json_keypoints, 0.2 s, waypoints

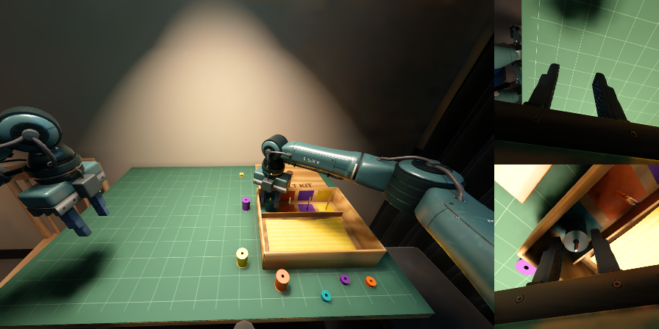R 546 -87 852, 0 0 -100, -50 -87 0, 36. L 373 335 966, -1 0 -100, 100 1 -1, 44. Base. Head -1 31. Camera 119 -1 1260, 86 -1 -52, -2 -100 0
{"right": {"points": [545.3, -87.4, 972.3, 559.8, -62.6, 852.4, 531.6, -111.5, 852.2]}, "left": {"points": [374.1, 334.7, 1086.0, 405.2, 335.4, 965.7, 340.9, 334.7, 966.3]}, "base": [0.0, 0.0, 0.000], "head": [-0.015, 0.542]}

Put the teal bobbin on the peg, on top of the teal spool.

{"right": {"points": [546.7, -87.3, 994.3, 560.8, -62.6, 874.3, 532.6, -111.5, 874.2]}, "base": [0.1, 0.2, 0.000]}
